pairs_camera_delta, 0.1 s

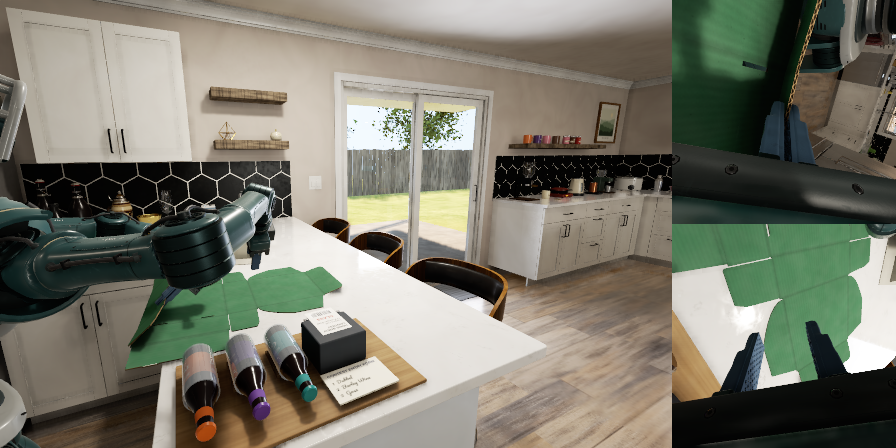R -222 90 833, -24 70 67, -36 -71 61, 44. L -520 233 925, -57 70 -42, -58 -71 -40, 3. Base. Camera 466, -1 -98 -20

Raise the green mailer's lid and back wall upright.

R: position x=+2 y=+1 z=+4 rotation rx=+0.5 ry=+0.0 rz=+0.1 | L: position x=-3 y=-5 z=-2 rotation rx=+0.2 ry=+0.1 rz=-1.7 grip=-2 | base forward=+0 left=+0 turn_left=+0.0
